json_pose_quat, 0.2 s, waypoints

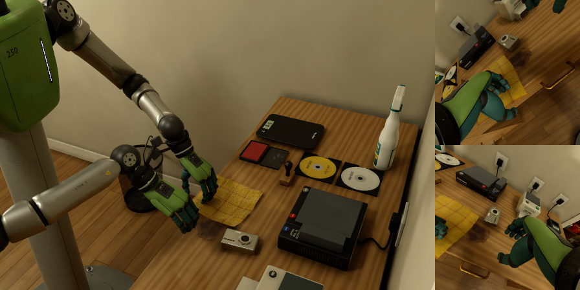R 558 -108 109, 6 18 -98, 98 -17 3, 48, tips 15 15 124, 21 78 125, 4 78 125, -12 79 122, -28 81 109. L 529 76 22, -7 0 -100, -95 29 7, 48, tips 15 -15 124, 22 -78 125, 4 -78 125, -12 -79 122, -27 -81 109. Camera 913 -885 933, -25 78 -58, 96 30 -2
{"right": {"position": [0.558, -0.108, 0.109], "rotation": [0.050, -0.761, -0.641, -0.081], "gripper": 0.048, "thumb": [0.015, 0.015, 0.124], "index": [0.021, 0.078, 0.125], "middle": [0.004, 0.078, 0.125], "ring": [-0.012, 0.079, 0.122], "little": [-0.028, 0.081, 0.109]}, "left": {"position": [0.529, 0.076, 0.022], "rotation": [0.030, 0.596, -0.802, -0.020], "gripper": 0.048, "thumb": [0.015, -0.015, 0.124], "index": [0.022, -0.078, 0.125], "middle": [0.004, -0.078, 0.125], "ring": [-0.012, -0.079, 0.122], "little": [-0.027, -0.081, 0.109]}}

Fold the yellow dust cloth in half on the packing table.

{"right": {"position": [0.585, -0.005, 0.095], "rotation": [0.047, -0.760, -0.643, -0.077], "little": [-0.027, 0.082, 0.109]}, "left": {"position": [0.604, 0.136, 0.042], "rotation": [0.064, 0.565, -0.822, 0.043], "thumb": [0.015, -0.016, 0.125], "index": [0.021, -0.078, 0.125], "middle": [0.004, -0.079, 0.125], "little": [-0.028, -0.082, 0.109]}}
